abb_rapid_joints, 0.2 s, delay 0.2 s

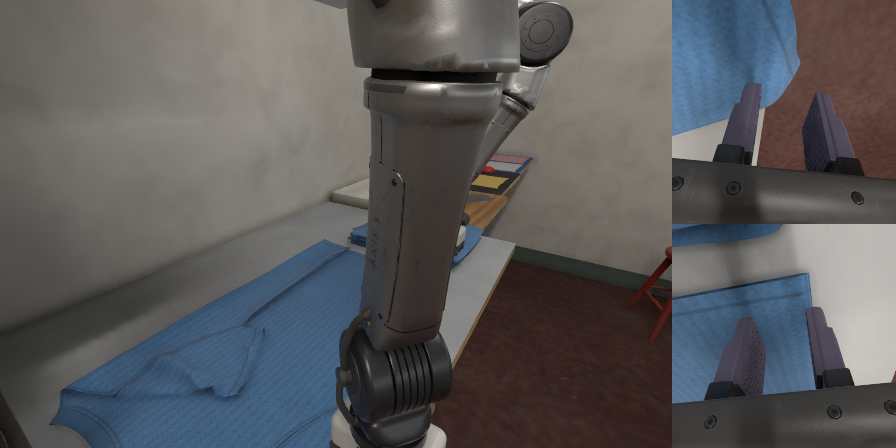R joints -58 10 -16 86 -18 -28 -57, -155 -212 848, 0 0 -100, -100 0 0, 34. L joints -63 11 -8 68 -23 -5 126, -284 295 847, 0 0 -100, -100 0 0, 35. Torso joints 684. Base. Camera -372 499 1232, 54 -75 -37, -81 -58 0
T_ROB_R: MoveAbsJ [-58.3,9.7,-15.8,85.7,-18.1,-28.4,-57.3], vmax, fine, tool0;
T_ROB_R: g_MoveTo 34.0;
T_ROB_L: MoveAbsJ [-63.1,11.4,-7.9,68.0,-22.5,-5.0,126.0], vmax, fine, tool0;
T_ROB_L: g_MoveTo 34.8;
Set_torso [683.5];
Set_base [0.0,0.0,0.0];

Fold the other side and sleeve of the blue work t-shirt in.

T_ROB_R: MoveAbsJ [-57.2,9.4,-15.8,83.8,-18.3,-27.7,-57.1], vmax, fine, tool0;
T_ROB_L: MoveAbsJ [-59.2,10.1,-7.0,61.5,-23.0,-2.3,125.0], vmax, fine, tool0;
